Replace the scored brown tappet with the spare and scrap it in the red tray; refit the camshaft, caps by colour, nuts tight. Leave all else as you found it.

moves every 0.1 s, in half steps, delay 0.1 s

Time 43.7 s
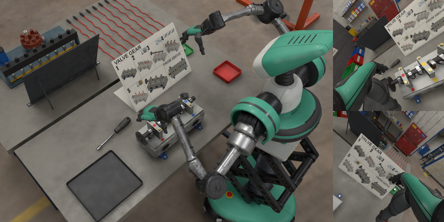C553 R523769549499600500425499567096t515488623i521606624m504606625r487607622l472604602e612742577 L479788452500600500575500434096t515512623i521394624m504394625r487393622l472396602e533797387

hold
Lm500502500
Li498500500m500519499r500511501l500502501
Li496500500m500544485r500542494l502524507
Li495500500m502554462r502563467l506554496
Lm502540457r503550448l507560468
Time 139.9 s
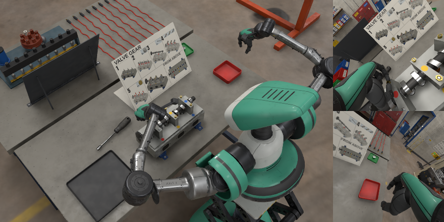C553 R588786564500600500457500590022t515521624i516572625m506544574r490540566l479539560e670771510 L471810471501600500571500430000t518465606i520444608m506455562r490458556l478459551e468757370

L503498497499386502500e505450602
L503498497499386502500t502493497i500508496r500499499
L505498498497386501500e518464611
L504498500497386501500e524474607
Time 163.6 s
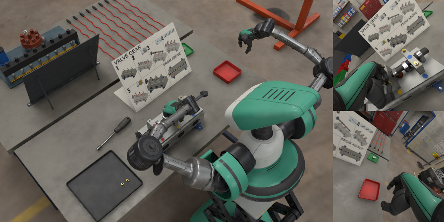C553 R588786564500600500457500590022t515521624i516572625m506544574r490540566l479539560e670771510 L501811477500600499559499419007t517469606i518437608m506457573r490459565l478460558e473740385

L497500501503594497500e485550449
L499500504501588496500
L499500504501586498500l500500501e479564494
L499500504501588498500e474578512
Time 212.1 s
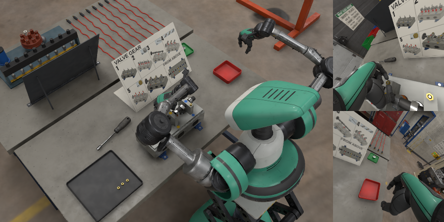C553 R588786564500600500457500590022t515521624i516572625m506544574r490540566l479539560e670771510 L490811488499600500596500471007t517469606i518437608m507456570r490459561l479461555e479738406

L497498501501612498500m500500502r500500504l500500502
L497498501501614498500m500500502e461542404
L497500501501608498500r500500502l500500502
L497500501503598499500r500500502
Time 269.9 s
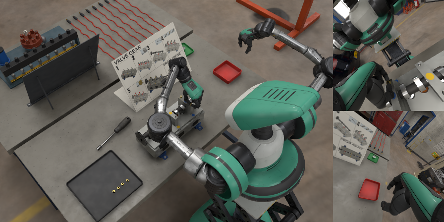C553 R588786564500600500457500590022t515521624i516572625m506544574r490540566l479539560e670771510 L520811494501600500428500570000t517465605i519444607m507457571r490460563l479461557e485771435

L499500502501454503500t501493497m500500497e473496469
L497500503502412501500m500500497r500500497l500500498
L496498500500390500500m500500497r500499497l500500498e439500417
L496498500501386498500t501493497i502508496m500500497l500500498
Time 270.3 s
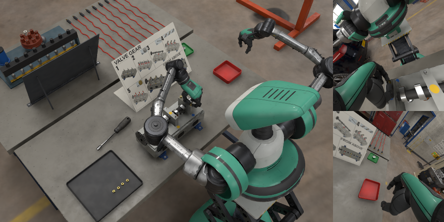C553 R588786564500600500457500590022t515521624i516572625m506544574r490540566l479539560e670771510 L520811494499600500406499533000t517465605i519445607m507457568r490460560l479461554e477771424

L496498500501386498500e450486405
L496498499501386498500m500500497r500499498l500499498
L496498499502388501500
L497498497502392501500e487442427
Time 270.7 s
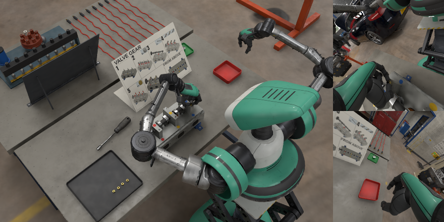C553 R588786564500600500457500590022t515521624i516572625m506544574r490540566l479539560e670771510 L519811495499600499412499452000t517464606i520445608m507456564r490459557l478460552e468766406

L499496497503400499500m500498499r499499499l500499499
L501496498503408499500
L501498498503410499500e516440487
L501496498502410501500e525432503
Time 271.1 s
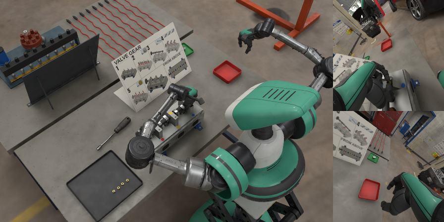C553 R588786564500600500457500590022t515521624i516572625m506544574r490540566l479539560e670771510 L518811494500600500466499406000t517465606i520445608m507455563r490458556l478459551e469753398

L503496497499410502500e534432523
L503496497499402502500
L503498497501392503500e552444566
L505498498501386503500
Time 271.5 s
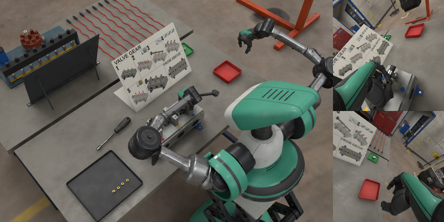C553 R588786564500600500457500590022t515521624i516572625m506544574r490540566l479539560e670771510 L518811494500600499525499403000t516465606i520445608m507455563r489458556l478459551e474743403

L504496500501386503500e571460589
L506498500499386502500t503493497r500499500
L506498500499386504500e572490587
L506498500499386504500
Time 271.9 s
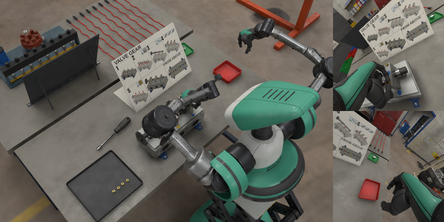C553 R588786564500600500457500590022t515521624i516572625m506544574r490540566l479539560e670771510 L519811493501600501593499463000t516465606i520445608m507455563r490458556l478459551e491736424

L506498500499386502500t503494497i500507496e559514569
L506498502499386502500t501497499i500503498
L506498502499390502500t499500500i501500500e543524550
L504498501497424501500t500502500i501499500
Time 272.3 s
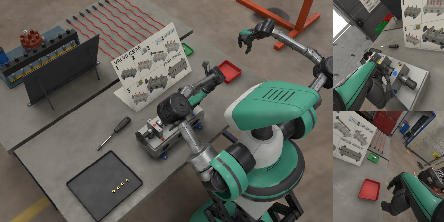C553 R588786564500600500457500591022t515521624i516572625m506544574r490540566l479539560e670771510 L520811493500600501594500535000t517464606i520444608m507455563r490457556l478459551e500738434

L504498501498472499500t500503500i500499499
L500500500500532500500i500499499e502482488
L498500499500582500500t500504500i500496499m500500501e494460466
L498498499500606500500i499494499m500501505r500500503l500501501
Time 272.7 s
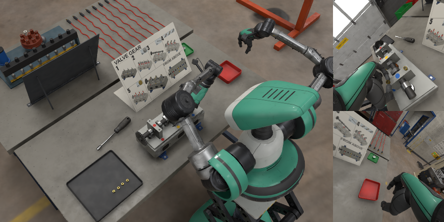C553 R588786565500600500457500590022t515521624i516572625m506544574r490540566l479539560e670771510 L520811493500600500588500548004t516467606i520441608m507455563r490457556l478459551e502737434

L498496499500612500500t501501501i498495500m500501506r500501504l501502505
L496498499500612500500i498498500m500500506r500502507l501501504
L496498500500612500500m499500506l501501506
L497498501501612498500i499501500m499501505r500500503e430510418
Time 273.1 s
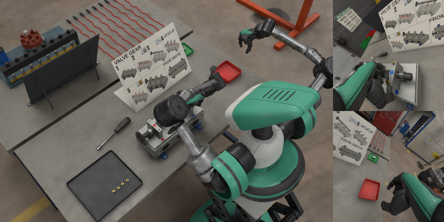C553 R588786564500600500457500590022t515521624i516572625m506544574r490540566l479539560e670771510 L519810493500600500595500468008t517469607i518436608m507455569r490459562l478460555e490734421

L499500502501612498500r500500502l500500504
L499498502501612498500r500500502l500500502e432536415
L497500501501612498500m500500501
L497500501501604498500r500501501e452548435
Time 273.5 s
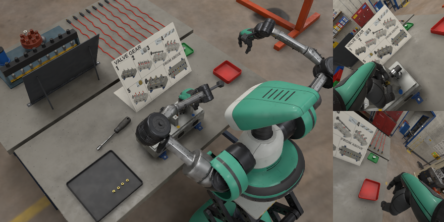C553 R588786564500600500457500590022t515521624i516572625m506544574r490540566l479539560e670771510 L519810494499600499539500408007t517469607i518437608m506457573r490459565l478461559e476741404

L497500503501594498500
L499500504501586498500
L499500504501584496500
Re500498500 L499500504501586496500e473588509
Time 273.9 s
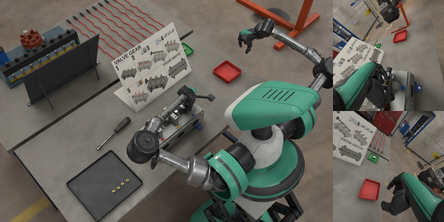C553 R588786564500600500457500590022t515521624i516572625m506544574r490540566l479539560e670771510 L519810494498600500471499404007t517469607i518437608m506457574r490460566l478461560e470752398

L499500502499592497500e480604531
L500502500499600497500
L502504501499608497500
L504500501498612499500e527530581
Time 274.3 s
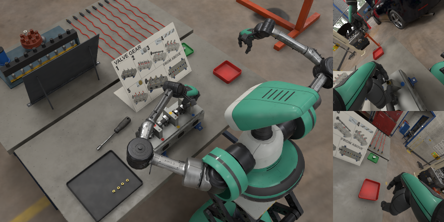C553 R588786564500600500457500590022t515521624i516572625m506544574r490540566l479539560e670771510 L519810494499600501416500446007t517469607i518437608m506457574r490460566l478461560e468769408

L504500500498612499500t500495499i500505500
L505500498498614499500
L505502498498614499500t500496500i500505500e559502595
L503500497497614501500t501502500i501505500
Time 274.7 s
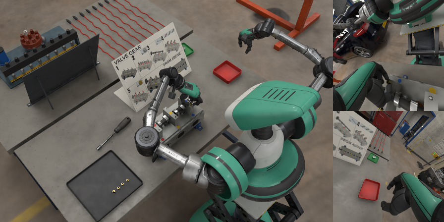C553 R588786564500600500457500591022t515521624i516572625m506544574r490540566l479539560e670771510 L520811494500600501403500526002t517466606i518441608m506457574r490460566l478461560e478772427

L503498497497588501500t501503500i501505500
L503498499497544501500t500501499i500502499
Lt500496498i500503497m500500498r500500498l501500498
Lt500493496i501506495m500500497r500500497l501500497
